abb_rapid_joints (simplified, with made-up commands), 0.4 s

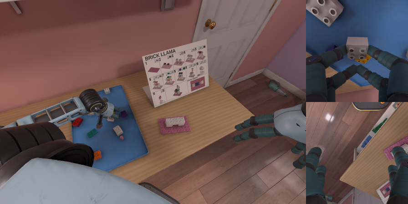R joints 101 53 -81 125 106 -100 -16, 360 -159 320, 0 0 -100, 0 100 0, 112, tips 19 -66 131, 19 66 131, -19 66 131, -19 -66 131. L joints -45 56 21 127 -141 69 137, 344 415 55, 31 13 -94, -39 92 0, 25, tips 18 21 130, 19 -20 130, -19 -5 126, -19 5 125. Torso joints 729. Base. Camera 118 37 643, 54 30 -79, 48 -88 0
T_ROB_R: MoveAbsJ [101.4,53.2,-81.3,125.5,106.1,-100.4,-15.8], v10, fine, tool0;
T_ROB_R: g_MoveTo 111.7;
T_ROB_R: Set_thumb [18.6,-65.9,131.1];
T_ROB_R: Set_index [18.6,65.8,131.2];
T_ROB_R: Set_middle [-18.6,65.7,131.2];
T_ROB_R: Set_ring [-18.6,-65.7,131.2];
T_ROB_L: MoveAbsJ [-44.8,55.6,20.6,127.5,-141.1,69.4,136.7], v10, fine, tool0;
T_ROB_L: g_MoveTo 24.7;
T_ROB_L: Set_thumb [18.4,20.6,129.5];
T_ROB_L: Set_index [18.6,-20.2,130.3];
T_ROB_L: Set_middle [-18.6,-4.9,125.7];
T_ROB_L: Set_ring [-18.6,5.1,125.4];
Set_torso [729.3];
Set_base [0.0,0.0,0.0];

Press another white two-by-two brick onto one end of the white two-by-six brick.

T_ROB_R: MoveAbsJ [101.5,53.2,-81.2,125.5,106.3,-100.5,-15.7], v10, fine, tool0;
T_ROB_R: Set_index [18.6,65.7,131.2];
T_ROB_L: MoveAbsJ [-9.9,65.6,-10.2,128.8,-130.8,76.8,125.3], v400, fine, tool0;
T_ROB_L: g_MoveTo 10.1;
T_ROB_L: Set_thumb [18.1,-4.9,118.7];
T_ROB_L: Set_index [18.6,18.8,107.3];
T_ROB_L: Set_middle [-18.6,17.2,111.4];
T_ROB_L: Set_ring [-18.6,-15.6,111.7];
Set_torso [728.3];
Set_base [-0.1,0.1,0.0];
